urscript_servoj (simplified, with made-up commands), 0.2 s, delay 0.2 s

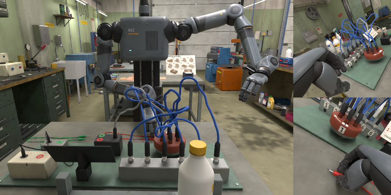R joints 3 14 -69 95 -27 -66 82, 375 75 17, 0 15 -99, 100 0 0, 6, tips 17 37 122, 25 60 124, 6 61 123, -13 41 60. L joints -16 111 -43 98 33 48 55, 419 470 222, 17 -39 -90, -82 45 -35, 24, tips 16 -27 124, 25 -67 125, 6 -67 125, -13 -41 66. Torso joints 784. Base. Camera 1281 106 473, -96 -8 -28, -8 100 -1
right: servoj([0.0575, 0.2474, -1.1959, 1.6643, -0.4629, -1.1447, 1.4244])
right: rq_move(238)
right: set_thumb([0.017, 0.037, 0.122])
right: set_index([0.025, 0.060, 0.124])
right: set_middle([0.006, 0.061, 0.123])
right: set_ring([-0.013, 0.041, 0.060])
left: servoj([-0.2748, 1.9317, -0.7461, 1.7151, 0.5721, 0.8374, 0.9637])
left: rq_move(192)
left: set_thumb([0.016, -0.027, 0.124])
left: set_index([0.025, -0.067, 0.125])
left: set_middle([0.006, -0.067, 0.125])
left: set_ring([-0.013, -0.041, 0.066])
set_torso([0.784])
set_base([0.000, 0.000, 0.0000])

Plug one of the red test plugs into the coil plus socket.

right: servoj([0.0508, 0.2507, -1.1959, 1.6848, -0.4642, -1.1593, 1.4157])
right: rq_move(242)
right: set_thumb([0.017, 0.038, 0.120])
right: set_index([0.025, 0.061, 0.123])
right: set_middle([0.006, 0.062, 0.123])
right: set_ring([-0.013, 0.041, 0.061])
left: servoj([-0.2759, 1.9346, -0.7470, 1.7172, 0.5761, 0.8386, 0.9607])
left: set_middle([0.006, -0.066, 0.125])
left: set_ring([-0.013, -0.041, 0.065])
set_base([0.000, 0.000, -0.0005])
